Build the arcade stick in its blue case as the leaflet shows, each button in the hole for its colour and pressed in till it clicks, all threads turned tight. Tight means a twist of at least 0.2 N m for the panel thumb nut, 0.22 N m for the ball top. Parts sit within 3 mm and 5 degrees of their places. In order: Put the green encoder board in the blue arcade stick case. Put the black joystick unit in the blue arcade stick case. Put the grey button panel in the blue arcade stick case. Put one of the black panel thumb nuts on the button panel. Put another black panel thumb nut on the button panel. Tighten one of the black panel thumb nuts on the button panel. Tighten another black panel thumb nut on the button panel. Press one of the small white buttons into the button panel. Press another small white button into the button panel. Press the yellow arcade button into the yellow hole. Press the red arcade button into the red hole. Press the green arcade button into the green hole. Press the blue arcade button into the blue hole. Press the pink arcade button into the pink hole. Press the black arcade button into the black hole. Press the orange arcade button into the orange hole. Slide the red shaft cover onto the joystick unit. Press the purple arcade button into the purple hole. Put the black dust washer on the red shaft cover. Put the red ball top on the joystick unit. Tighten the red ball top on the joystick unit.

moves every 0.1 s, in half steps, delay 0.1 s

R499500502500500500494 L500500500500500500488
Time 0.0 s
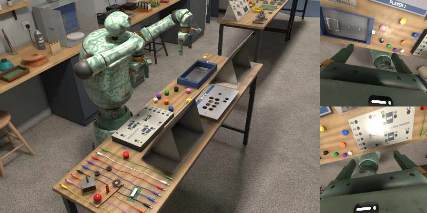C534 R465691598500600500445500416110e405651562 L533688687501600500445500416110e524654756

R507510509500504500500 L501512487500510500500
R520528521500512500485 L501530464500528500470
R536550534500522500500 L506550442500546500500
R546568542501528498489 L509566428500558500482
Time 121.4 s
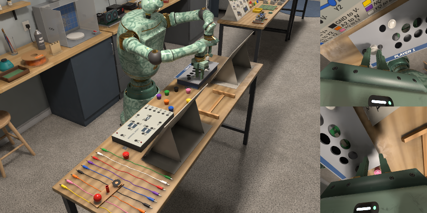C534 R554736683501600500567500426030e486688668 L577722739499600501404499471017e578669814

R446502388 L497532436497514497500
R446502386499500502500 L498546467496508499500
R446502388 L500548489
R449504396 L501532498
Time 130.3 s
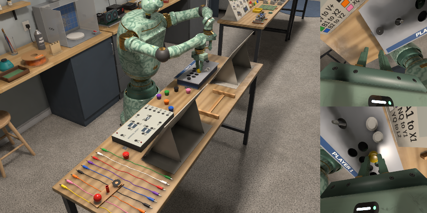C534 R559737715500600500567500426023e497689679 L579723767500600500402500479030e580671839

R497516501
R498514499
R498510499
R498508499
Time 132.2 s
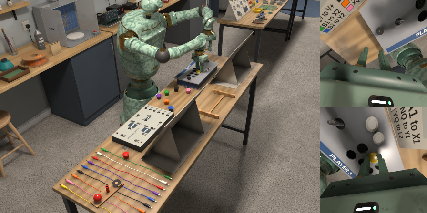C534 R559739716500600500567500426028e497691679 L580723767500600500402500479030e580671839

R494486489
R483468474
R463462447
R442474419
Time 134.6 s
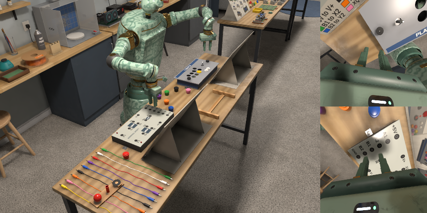C534 R479733603501600501568500426030e425683651 L579723767500600500402500479030e580671840

R478508468
R492504488
R498500499497500501500
R500498500
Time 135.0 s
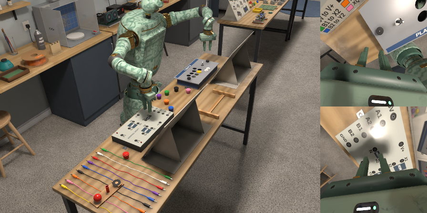C534 R473734595501600501568500426030e427683651 L579723767500600500402500479030e580671839

hold
hold
B501497500
B502489500
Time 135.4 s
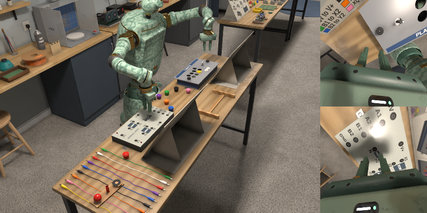C534 R473734595500600500568500426030e427683651 L579723767500600500402500479030e580671839

B503479500
B505468499
B507459499
B508451500
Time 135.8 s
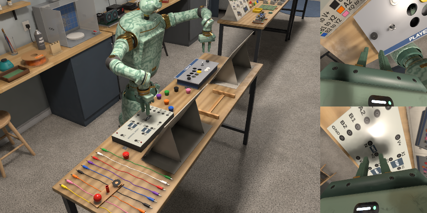C534 R469734588500600500568500426030e423683643 L576723760500600500402500480030e576671831

B509445500
B509439499
B510436499
B510437499
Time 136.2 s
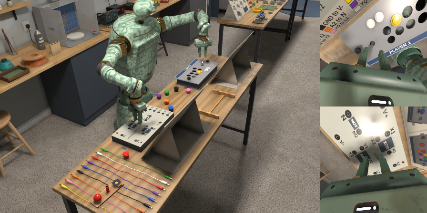C534 R459734566500600500567500426030e413683622 L566723738500600500402500480030e566671810

B510438499
B510442500
B509446500
B507453499
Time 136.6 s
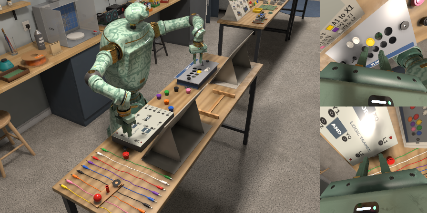C534 R448734541500600500567500426030e402683597 L555723713500600500402500480030e556671785

B506462499
B505472500
B503482500
hold
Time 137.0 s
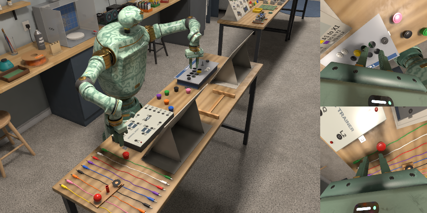C534 R440735525501600500567500426030e395683582 L548723697500600501402500480030e549671769

hold
hold
hold
hold
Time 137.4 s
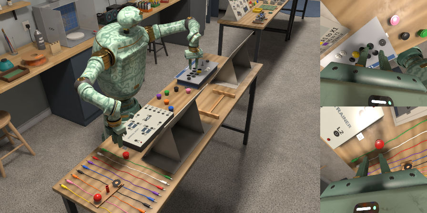C534 R440734524500600500567500426030e394683580 L547723696500600500402500480030e548671768

hold
hold
R520504497 L477504487
R540514492 L453510473
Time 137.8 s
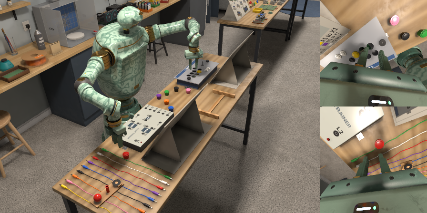C534 R439734524500600500567500426030e394683580 L547723695500600500402500480030e548671768

R538528491 L435520459
R523532496 L422526452
R509520499 L415526449
L413526448
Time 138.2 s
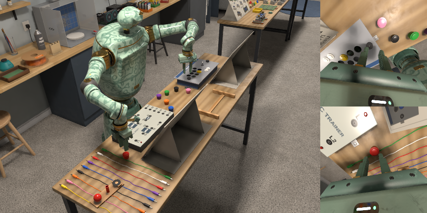C534 R446739522500600500567500426030e402685579 L534727687500600501402500480030e548671758

R500500500 L415526449
L413528448
L413528448
L420528453
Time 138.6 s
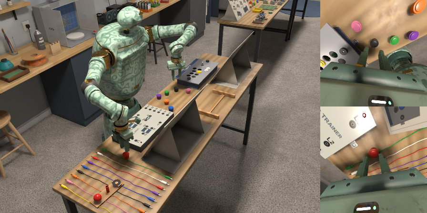C534 R447740522500600500567500426030e403686579 L516733676500600501402500480030e546671741

L438530462
L460528476e488526461
R499498502 L480516490
L493504497
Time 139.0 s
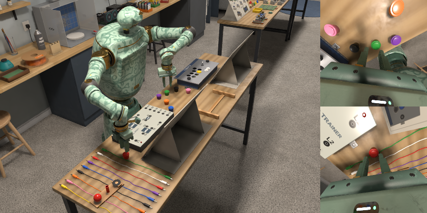C534 R447740522500600500567500426030e403686580 L502740668500600501402500480030e542674727

hold
L500500500
hold
hold
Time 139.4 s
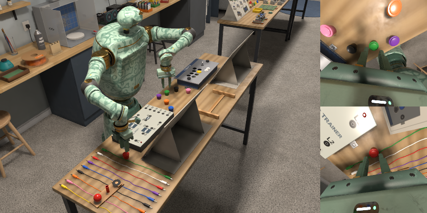C534 R447740522500600500567500426030e403686580 L501741667500600500402500480030e542675726

hold
R500514500 L500512500
R502528501 L501526498
R504532501499500502500 L501530496
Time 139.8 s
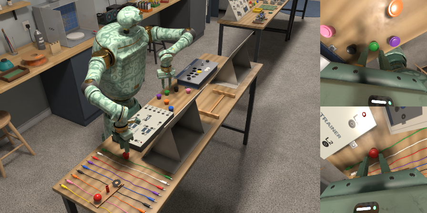C534 R447743522500600500567500426030e403686580 L502743667500600500402500480030e542676726

R502526501 L501526498498500499500
R499518502 L500518500
R499512502 L497512501
L497506501
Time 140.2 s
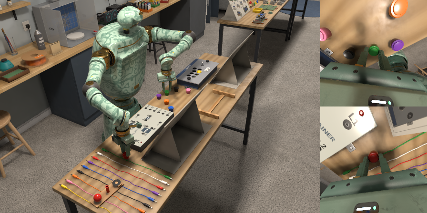C534 R447748522500600500567500426030e404689580 L502748667500600500402500480030e542680726

L500502500
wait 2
R500500500 L500500500
R500496500 L500498500
hold
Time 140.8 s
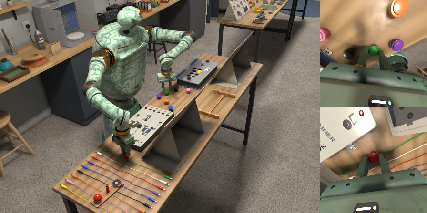C534 R447748522500600500567500426030e404689580 L502748667500600499402500480030e542681725

R499496502500500500470 L500498500500500500470
hold
hold
hold
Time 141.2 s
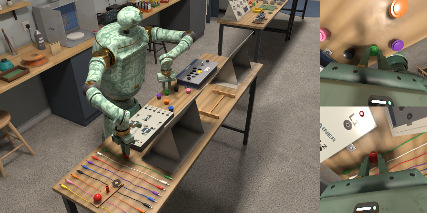C534 R447747522499600500567500426023e404689580 L502748666500600500402500480023e542681725

R499494502 L499494502
R500470504 L502470505
R503446510500496500500 L509440514
R512438530501476498500 L526422543
R524448553500450500500 L545422572
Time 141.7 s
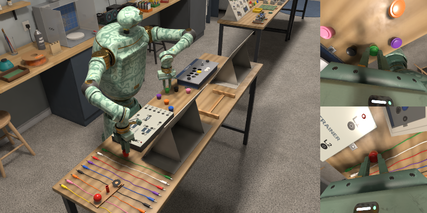C534 R448742523500600500568500427023e403686580 L503742668500600499402500480023e543676727

R534466576502430501500 L560438593
R541482592502418501500 L570456605e520486628
R543492597502414501500 L572468611
R544494600502412501500 L573472613
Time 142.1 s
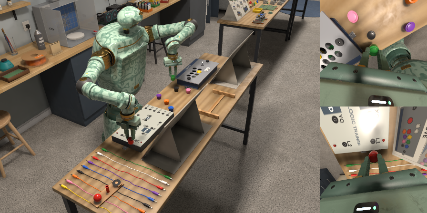C534 R454734538500600499594500466023e396683580 L515728686500600498402500480023e547668751

R546494600503412499500 L571472612
R546494600504412500500 L571472612
R544494600504412501500 L572472611
R544494600502414501500 L571474608
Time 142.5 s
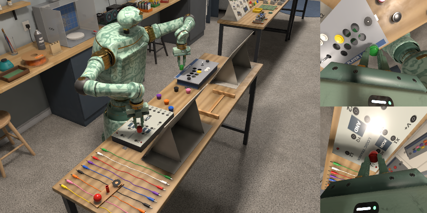C534 R464733559500600499595500530023e396682580 L530722709500600498402500480023e545669781

R544492600501412498500 L563476596
R546492600503412499500 L549482578
R545494598502414501500 L527490545
R545496598502412501500e553484502
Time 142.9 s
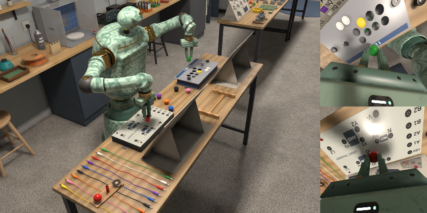C534 R473731580500600499558501581023e402681580 L543717729500600499402500480023e536673801

R544494600503412499500
R544494600503414499500 L500500500
R544492600500414500500
R542492599500414500500
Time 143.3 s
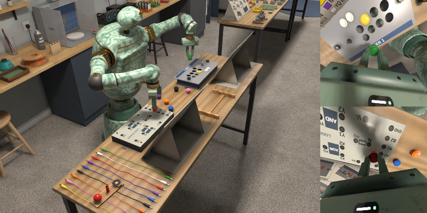C534 R483730600500600500496500600023e415678580 L545717731500600500402500480023e535673802

R542494599503414499500
R543494597503414499500
R543494597503414499500
R545492598503414499500
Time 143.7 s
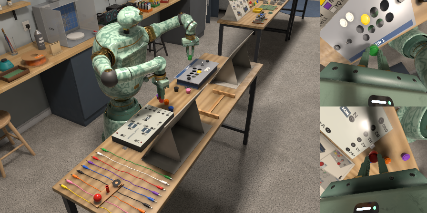C534 R493729621499600499436500577023e431674585 L545717731500600500402500480023e535673802

R544492600500414500500
R542492599501414498500
R542494599503414499500
R543494597503414499500
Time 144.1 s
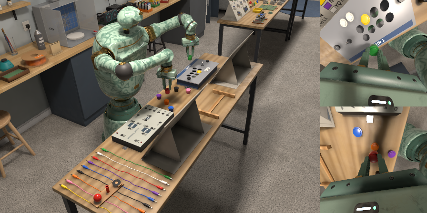C534 R502728642499600499403499523023e449670595 L545717731500600500402500480023e535673802

R545494598501414498500
R543492597501416498500
R540494594501414498500
R539496587501418498500
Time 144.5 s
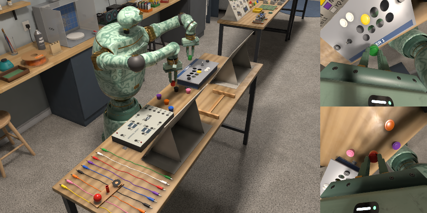C534 R512727663499600499409499459023e464667610 L545717731500600500402500480023e535673802

R531502568503438499500
R521508549503462499500
R510506523501484498500
hold
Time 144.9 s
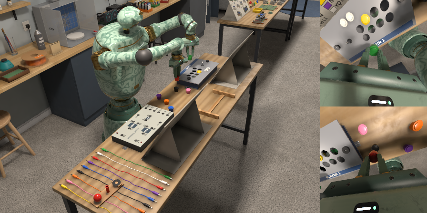C534 R519727678499600500437499422023e472666624 L545717731500600500402500480023e535673802

R500498500
R500500500500500500500
hold
hold
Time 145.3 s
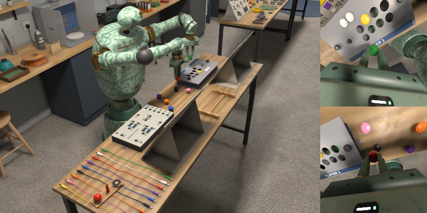C534 R519728679500600500439500421023e473666625 L545717731500600500402500480023e535673802

R498498499
B500505497
B500515492
B501525488
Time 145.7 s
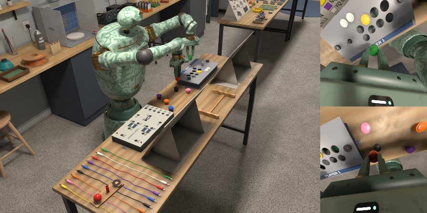C534 R519728679500600500438500421023e473666625 L545716731500600500402500481023e536673802

B501534484
B501542479
B502548476
B502551475
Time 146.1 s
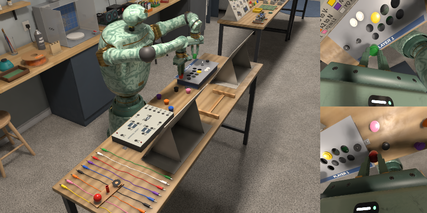C534 R526728687500600500434500425023e476666634 L555717737500600500401500486023e548673808

B502552475
B502550476
B502546477
B501539481
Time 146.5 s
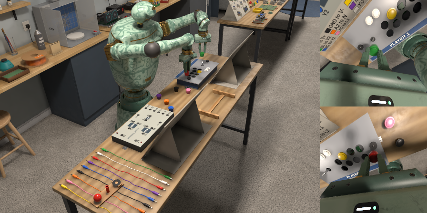C534 R537728696500600500429499430023e483666647 L569717745500600500400500493023e567673815

B501532485
B501522490
B500511495
B499506497
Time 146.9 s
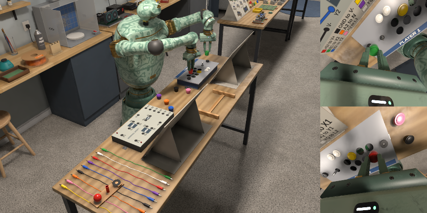C534 R543728701499600500426499433023e487666655 L577717748500600500400500497023e579673819

B498510495
B497519490
B496528486
B495536482
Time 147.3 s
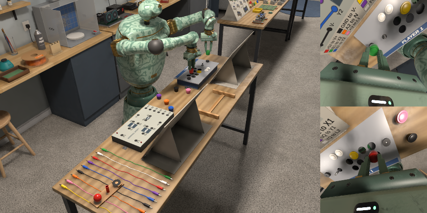C534 R544728704500600500424500434023e488666659 L580717750500600500400500500023e583673821

B494541479
B493545477
B493547477
B493548477
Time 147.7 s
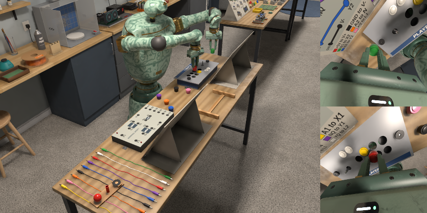C534 R551728713500600500420500439023e492666671 L590717757500600500400500506023e597673827

B494546477
B494542478
B495536482
B496529486
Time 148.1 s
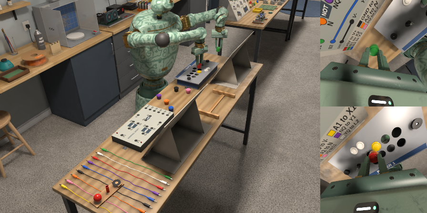C534 R559728721499600500417499445023e498666684 L600717763500600500401500513023e612673832

B497520490
B498510495
hold
hold
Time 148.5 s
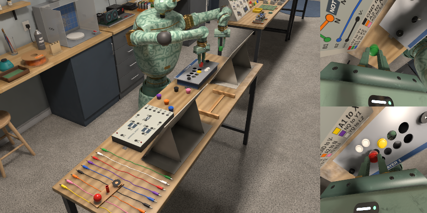C534 R563728725499600500415499447023e500666690 L605717765500600500401500515023e620673835

hold
hold
hold
hold
R492506503
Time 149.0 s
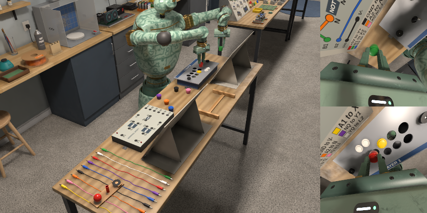C534 R562728725499600500415499447023e501666690 L604717765500600500401500515023e620673835

R486512507
R487518506
R492518503
R497512501
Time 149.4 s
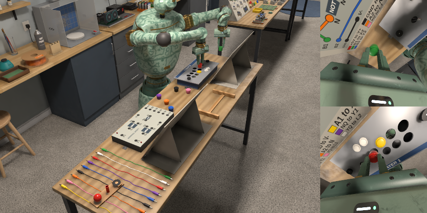C534 R561730725500600500415500447023e500667689 L604717765500600500401500515023e620673835

R500504500
hold
hold
hold
R500506500
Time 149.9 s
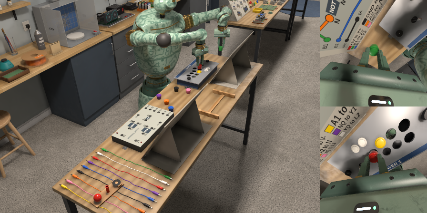C534 R560732725499600500415499447023e500668688 L604717765500600500401500515023e620673835

R501514498
R500520500
R499522502
R499524502
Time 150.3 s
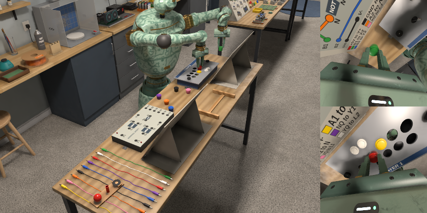C534 R561735725499600500415499447023e500670688 L604717765500600500401500515023e620673835

R500524500
R500520500501500498500
R498514499
R500510500
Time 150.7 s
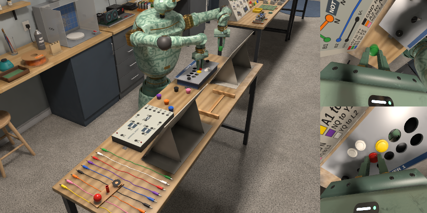C534 R561739725500600500415500447023e501673688 L604717765500600500401500515023e620673835

hold
R500504500
R500496500
hold
hold
